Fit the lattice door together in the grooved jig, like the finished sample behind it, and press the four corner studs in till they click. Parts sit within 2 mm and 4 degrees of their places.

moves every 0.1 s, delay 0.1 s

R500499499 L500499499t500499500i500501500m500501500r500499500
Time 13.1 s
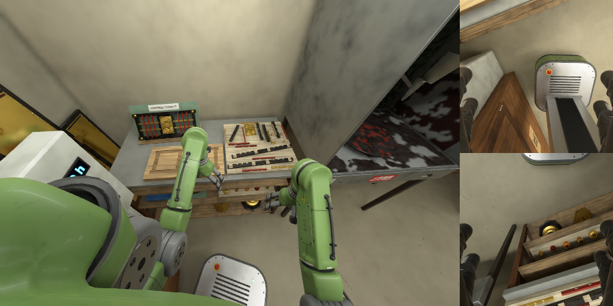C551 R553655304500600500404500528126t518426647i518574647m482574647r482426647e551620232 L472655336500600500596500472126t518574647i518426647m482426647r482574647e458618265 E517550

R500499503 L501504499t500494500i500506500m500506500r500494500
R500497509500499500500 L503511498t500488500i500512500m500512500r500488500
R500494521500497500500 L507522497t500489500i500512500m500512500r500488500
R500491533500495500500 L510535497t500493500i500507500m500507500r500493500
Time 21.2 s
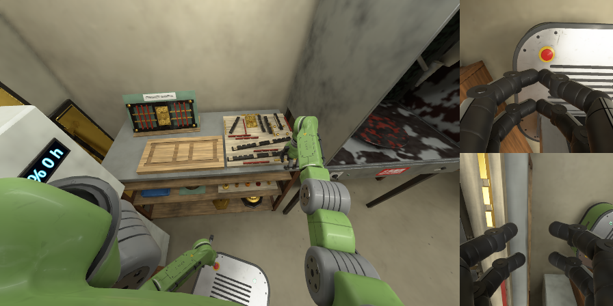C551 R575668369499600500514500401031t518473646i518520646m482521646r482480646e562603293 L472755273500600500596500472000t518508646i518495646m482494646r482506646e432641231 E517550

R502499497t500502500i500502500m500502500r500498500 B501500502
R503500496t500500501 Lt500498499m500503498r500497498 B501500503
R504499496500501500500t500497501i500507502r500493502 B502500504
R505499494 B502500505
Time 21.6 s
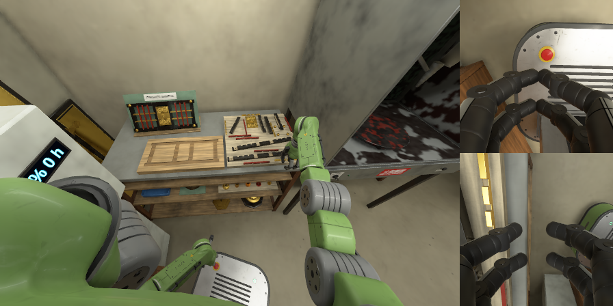C551 R576668369499600500514500401026t518477646i518520646m482520646r482480646e563604293 L472755273500600500596500472000t518508646i518495646m482494646r482506646e432641231 E517550

R506499493500501500500 B503501507
R507501492500502500500 B503501508
R507499492 B503501508
R508500490500502500500 B503500509
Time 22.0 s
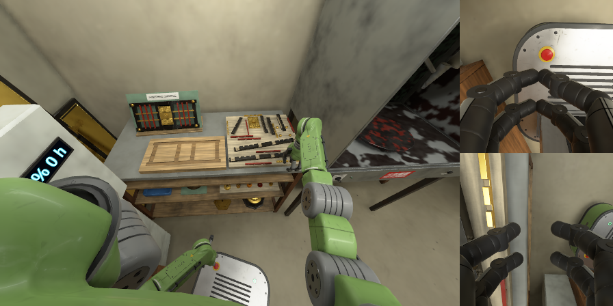C551 R578668366499600500512500401030t518477646i518523647m482523646r482477647e563605291 L472755273500600500596500472000t518508646i518495646m482493646r482507646e432641231 E517550

R510499489500502500500 B504500511
R511499487500502500500 B505500512
R512500487500503500500 B505501513
R512500486500503500500 B505501513
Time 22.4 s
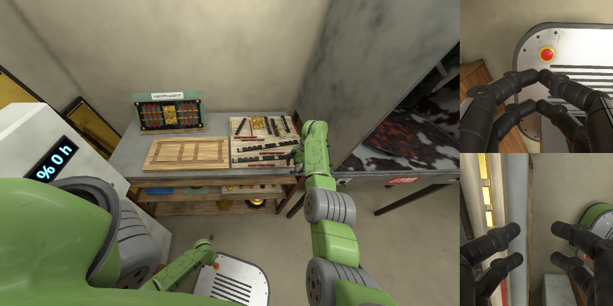C551 R582668362499600500510500400031t518477646i518523647m482523646r482477647e565607287 L472755273500600500596500472000t518508646i518495646m482493646r482507646e432641231 E517550

R512499485500503500500 B505501515
R512499483500503500500 B506501516
R513499482499503500500 B507501517
R515500482499503499500 B507501517
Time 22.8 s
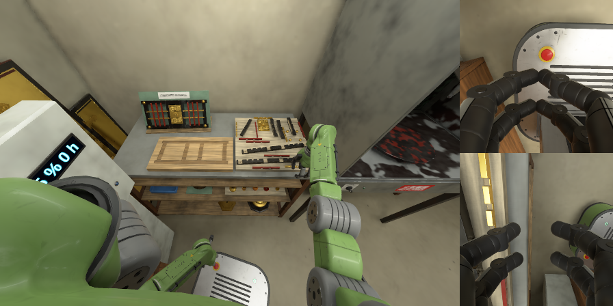C551 R588668355499600501505501400031t518477646i518523647m482523646r482477647e567609281 L472755273500600500596500472000t518508646i518495646m482493646r482507646e432641231 E517550

R515500482500504500500 B507501518
R515500480500504500500 B507501519
R515499478500504500500 B508501520
R515499477499504500500 B508501520
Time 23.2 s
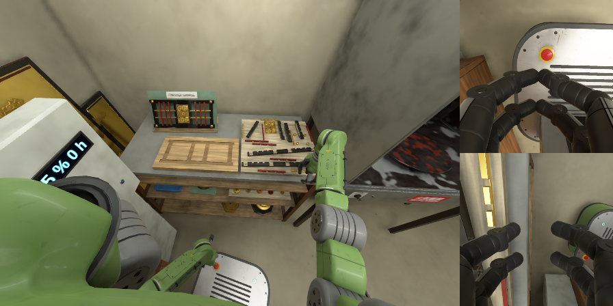C551 R593668349500600501500501400031t518477646i518523647m482523646r482477647e568611276 L472755273500600500596500472000t518508646i518495646m482493646r482507646e432641231 E517550

R516500477499504500500 B508501521
R516500476499504500500 B508501522
R516500475500504500500 B509502523
R516499474500504500500 B509502523
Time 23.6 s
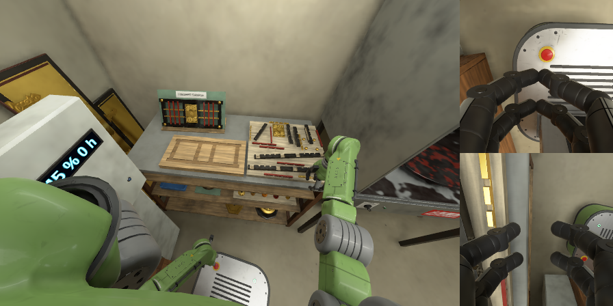C551 R601668338499600500493500400031t518477646i518523647m482523646r482477647e569613268 L472755273500600500596500472000t518508646i518495646m482493646r482507646e432641231 E517550

R516499473499505500500 B509502523
R515499472499505500500 B509501524
R515499471500505500500 B509501525
R515500471500505500500 Li500503499 B510501525
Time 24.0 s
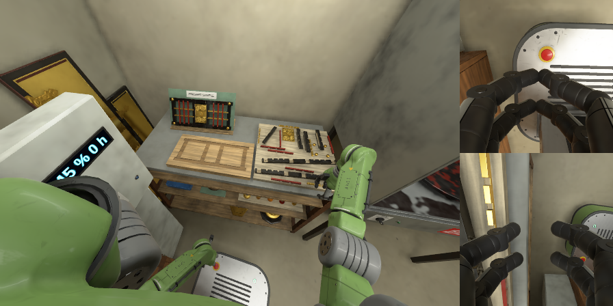C551 R608668327499600500487500401031t518477646i518523647m482523646r482477647e569614261 L472755273500600500596500472000t518508646i518495646m482493646r482507646e432641231 E517550

R516500470499505500500 B510502525
R515500470499505500500 Lt500499499 B510502526
R514500469499505500500 B510502526
R513499468500505499500 Lt500498499i500504498 B510501526
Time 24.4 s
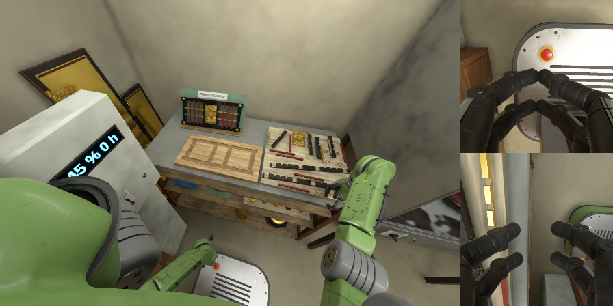C551 R613668317499600500480500402031t518477646i518523647m482523646r482477647e569615254 L471755273500600500596500472000t518508646i518495646m482493646r482507646e432641232 E517550

R513499468500505500500 Lt500498499 B510501526
R513500468499505500500 B510501527
R513500468499505500500 B510502527
R511500467499505500500 B510502526
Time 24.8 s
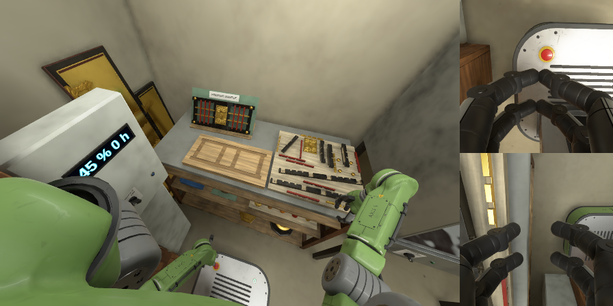C551 R619668304499600501473501404031t518477646i518523647m482523646r482477647e568616248 L472755273500600500596500472000t518508646i518495646m482493646r482507646e432641232 E517550

R510499467499506500500 B510502526
R510500467499505500500 Lt500501501i500498501m500497501r500503501 B510501526
R510500468500505500500 Lt500500501m500498501r500502501 B510501527
R509500467500505500500 Lm500499501r500501501 B510502526
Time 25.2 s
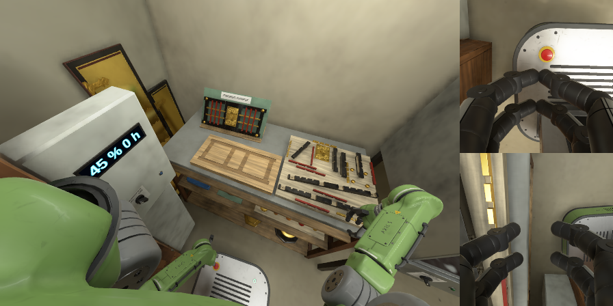C551 R625668289499600500465500406031t518477646i518523647m482523646r482477647e565616241 L472755273500600500596500472000t518509646i518494647m482492646r482508646e432641231 E517550

R509499467499505500500 Lt500497500m500501500r500499500 B510502526
R507499468499505500500 Lt500495497i500509495m500507496r500493496 B510502525
R506499469499505499500 Lt500484490i500525485m500522486r500478486 B510501525
R506500468499505500500 Lt500477485i500535476m500532478r500468478 B510501525
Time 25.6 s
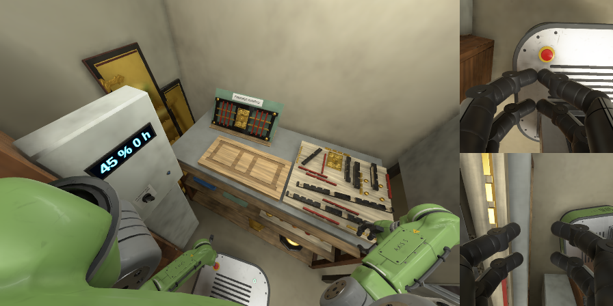C551 R628668277499600500459500409031t518477646i518523647m482523646r482477647e563616237 L472755273500600500596500472000t518507646i518494647m482493646r482507646e432641232 E517550

R506500468500505500500 Lt500484491i500525485m500522487r500478487 B509501525
R505500469500505500500 Lt500492496i500515492m500512494r500488494 B509502524
R504500470499504500500 Lt500499499i500504498m500501499r500499499 B509502523
R503500471499504500500 Lt500502500i500501500m500498501r500502501 B509501523
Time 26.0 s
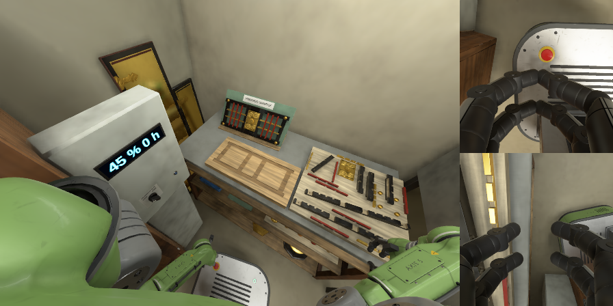C551 R630668264500600501453501412031t518477646i518523647m482523646r482477647e560617233 L471755273500600500596500472000t518506645i518496645m482495644r482505644e432641232 E517550

R503500472499505500500 Lm500499500r500501500 B509501523
R503500472500505500500 Li500501499 B508501522
R503500472500504500500 Lt500498499i500503498m500502499r500498499 B508501521
R502499474499504500500 Lt500487493i500518489m500517490r500483490 B508501520
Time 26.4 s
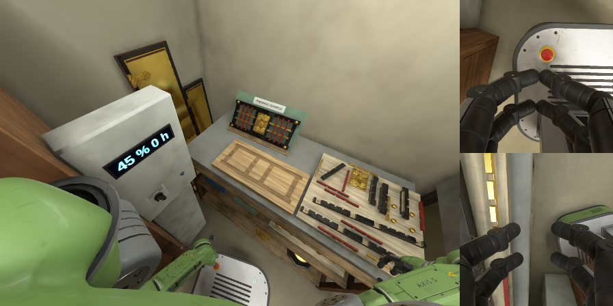C551 R632668252500600501447500415031t518477646i518523647m482523646r482477647e559617232 L472755273500600500596500472000t518509645i518495646m482493645r482507645e432641232 E517550

R501499475499504500500 Lt500479487i500528480m500528481r500472481 B508501519
R500500476499503500500 Lt500486493i500519489m500518490r500482490 B507501519
R500500477500503500500 Lt500495498i500509496m500507497r500492497 B507501518
R500500478500503500500 Lt500502501i500499501m500497502r500503502 B507501517
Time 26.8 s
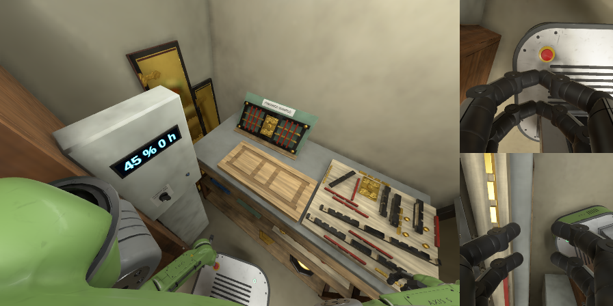C551 R633668240500600500442500418031t518477646i518523647m482523646r482477647e557618231 L472755273500600500596500472000t518507644i518497644m482495643r482505643e432641232 E517550

R500500479499503500500 Lt500502500i500498501 B506501516
R500500481499503500500 B505501515
R500499482500503500500 Lt500499499i500501499m500501499r500499499 B505501514
R499499483500503500500 Lt500488494i500517490m500517491r500483491 B505501513
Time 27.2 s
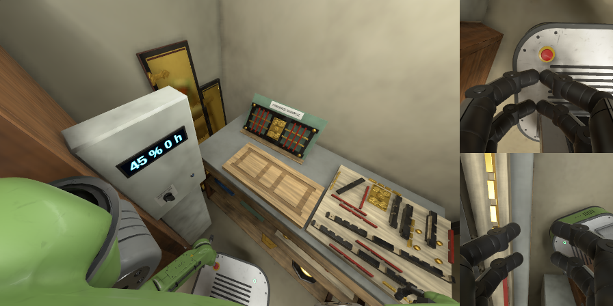C551 R633668232500600500439500421031t518477646i518523647m482523646r482477647e557618230 L472755273500600500596500472000t518510645i518495645m482492645r482508645e432641232 E517550

R499500484 Lt500479487i500529479m500530480r500470480 B505501513
R499500486499502500500 Lt500477485i500531476m500532477r500468477 B505501512
R499500487500502500500 Lt500485491i500522485m500523486r500477486 B504501510
R499499488500502500500 Lt500492496i500513493m500513493r500487493 B503500509
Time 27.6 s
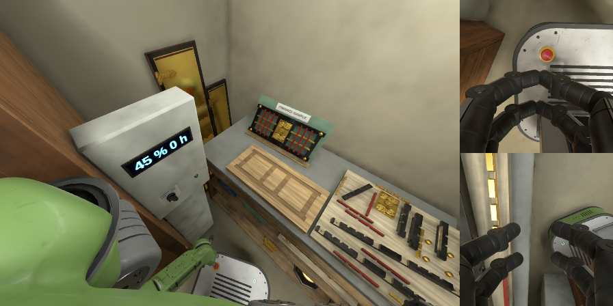C551 R633668226500600500436500423031t518477646i518523647m482523646r482477647e557618230 L472755273500600500596500472000t518507643i518498643m482495643r482505643e432641232 E517550

R499500489500502500500 Lt500499499i500503498m500504498r500496498 B503500508
R500500491 Lt500504501i500496502m500496501r500504501 B503500507
R500500493499501500500 Lt500504501i500496502m500496501r500504501 B502501506
R499499494499501500500 B502500505
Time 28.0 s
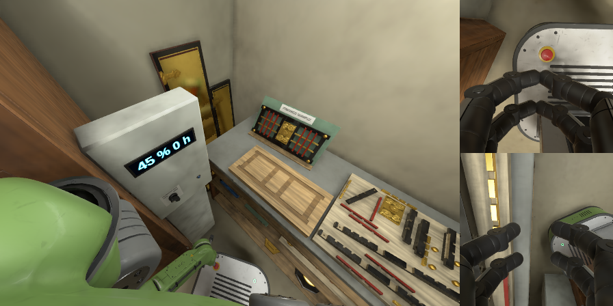C551 R633668222500600501435500424031t518477646i518523647m482523646r482477647e557618229 L472755273500600500596500472000t518510644i518495644m482493644r482507644e432641232 E517550

R499499495 Lt500493498i500509496m500509496r500491496 B502500503
Lt500481491i500525485m500525486r500475486 B501500502
R500500499 Lt500474486i500534475m500534477r500466477
Lt500479488i500529479m500528481r500472481
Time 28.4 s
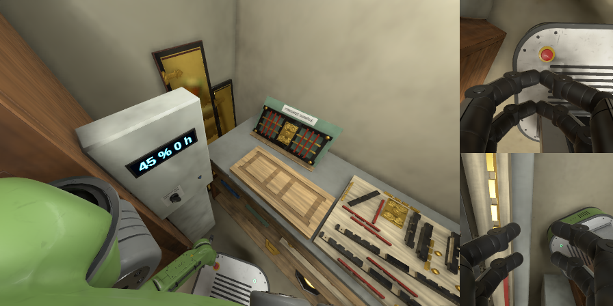C551 R632668220500600500434500425031t518477646i518523647m482523646r482477647e557618229 L472755273500600500596500472000t518508643i518497644m482494643r482505643e432641232 E517550

Lt500487493i500520488m500520489r500480489
Lt500494496i500511494m500510495r500490495
R500500500 Lt500501500i500501500m500501500r500499500
Lt500504501i500497502m500496502r500504502
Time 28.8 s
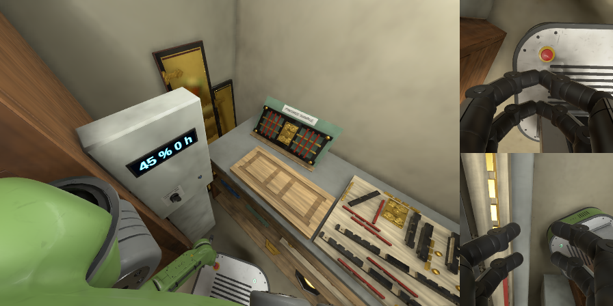C551 R632668220500600500434500425031t518477646i518523647m482523646r482477647e557618229 L472755273500600500596500472000t518508643i518497644m482495643r482505643e432641232 E517550

Li500497502
Li500498501
Lt500490495i500514492m500514493r500486493
Lt500479489i500528481m500528482r500472482
Lt500475485i500533474m500533476r500467476
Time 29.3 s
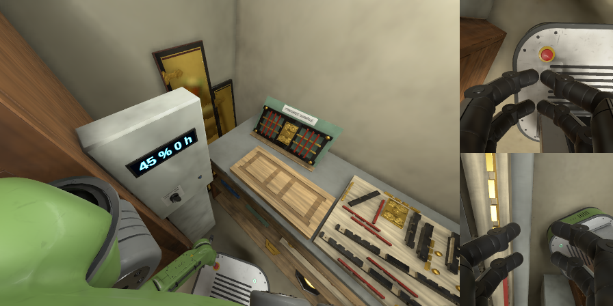C551 R632668220500600500434500425031t518477646i518523647m482523646r482477647e557618229 L472755273500600500596500472000t518509643i518497644m482494643r482506643e432641232 E517550

Lt500483491i500524484m500524485r500476485
Lt500490495i500516491m500515492r500485492 E498500
Lt500498499i500506497m500505498r500495498 E482500
Lt500504501i500497502m500496502r500504502 E452500
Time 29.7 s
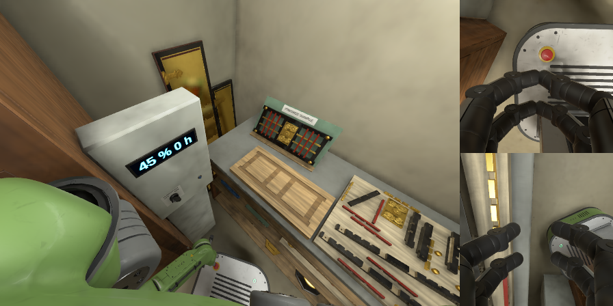C551 R633668221500600500435500424031t518477646i518523647m482523646r482477647e557618230 L471755273500600500596500473000t518508643i518497644m482495643r482505643e432641231 E516550

Lt500504501i500497502m500496502r500504502 E418500
Li500497501 E391500
Lt500500501i500499500m500500501r500500501 E381500
Lt500498501i500502500m500502500r500498500 E390500
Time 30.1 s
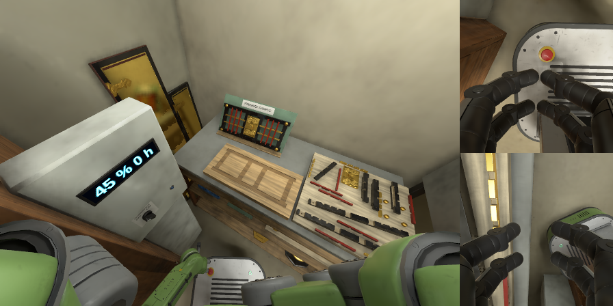C551 R629668263500600500462500407031t518477646i518523647m482523646r482477647e555618248 L460755261500600500600500505002t518511644i518494645m482491645r482509645e436641210 E498550

Lt500497501i500503500r500497500 E418500
Lt500497500i500503500m500503500
Lt500497500r500497500
Li500503499
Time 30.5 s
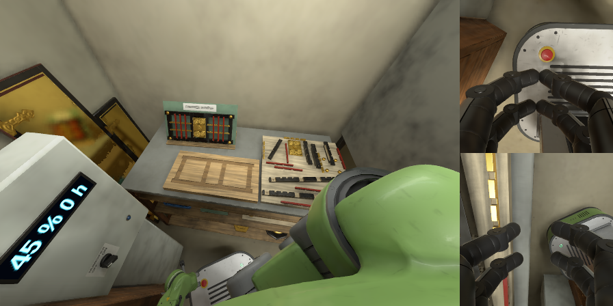C551 R611668305500600500495500400031t518477646i518523647m482523646r482477647e546618265 L452755246500600500592500538000t518509645i518495646m482493645r482507645e447641189 E478550

Lm500503499
hold
Lt500498499
Lr500497499
R499500502
R496500507
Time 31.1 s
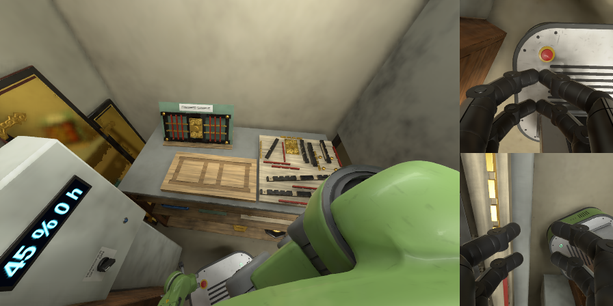C551 R610668306500600500496500400031t518477646i518523647m482523646r482477647e546618265 L452755246500600500592500539000t518509646i518495646m482493645r482507646e447641189 E478550

R492500516e502507503 Lm500503499e500499500
R486499525500501500500e503513505 Le500498500
R480500532e503515507 Le500498501
R474500536500501500500e502511507
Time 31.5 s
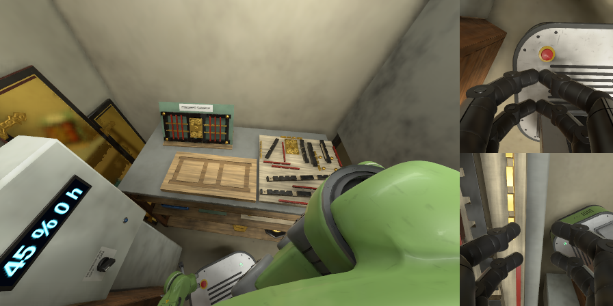C551 R605668315500600499495499400031t518477646i518523647m482523646r482477647e547622267 L452755246500600500592500539000t518509646i518495646m482493645r482507646e447641189 E478550

R471500536e501507507 Lr500497499e500500499
R470499532 Li500504499
R475499526501501500500
R481500518 Lm500504499
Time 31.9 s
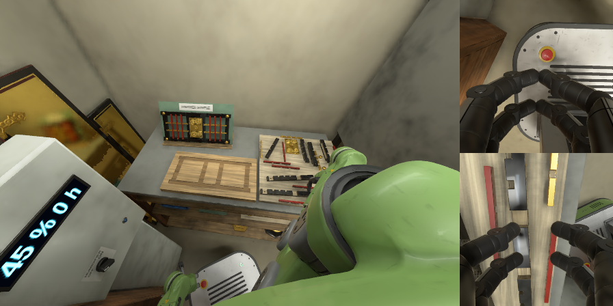C551 R594667327501600499495499400031t518477646i518523647m482523646r482477647e547623269 L452755245500600500592500539000t518509646i518495646m482493645r482506646e447640189 E478550

R489500511
Lt500497499
R499500501500500501500
hold
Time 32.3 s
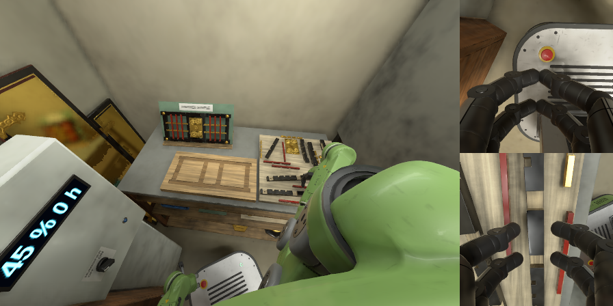C551 R590668331500600499494499400031t518477646i518523647m482523646r482477647e547624271 L452755245500600500592500539000t518509646i518496646m482494646r482507646e447640189 E478550

hold
R499502499
R498505499
R497510500
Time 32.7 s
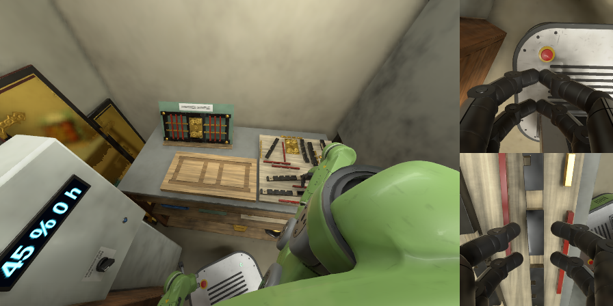C551 R590669331500600499494499400031t518477646i518523647m482523646r482477647e547624271 L452755245500600500592500539000t518509646i518496646m482494646r482507646e447640189 E478550

R497513500
R498515500
R499515500501500500500 Lt500498499
R500512500
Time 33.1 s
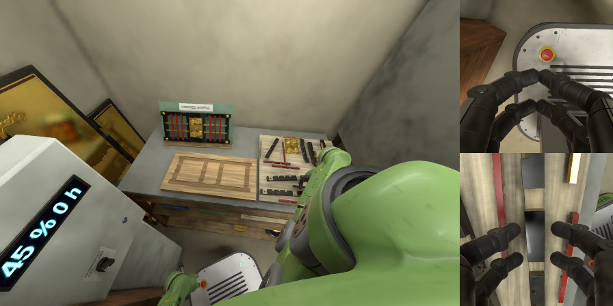C551 R589675331500600499494499400031t518477646i518523647m482523646r482477647e546627270 L452755245500600500592500539000t518509646i518496646m482494646r482507646e447640189 E478550

R500508500t500502500i500497500m500498500r500503500
R500504500t500508500i500495500m500492500r500505500
R500502499t500510500i500495500m500491500r500505500
R500501499t500505500i500495500m500496500r500505500
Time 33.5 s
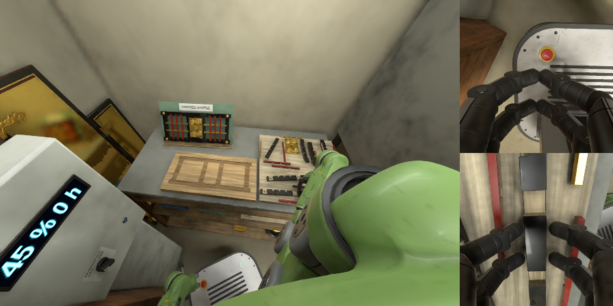C551 R589677332500600500494500400023t518481646i518520647m482519646r482480647e546629270 L452755245500600500592500539000t518509646i518496646m482494646r482507646e447640189 E478550

Rt500499500i500495500m500501500r500505500
Rt500506497i500492497m500492497r500508497
Rt500517493i500479490m500477490r500521490
Rt500526488i500467482m500466482r500533482
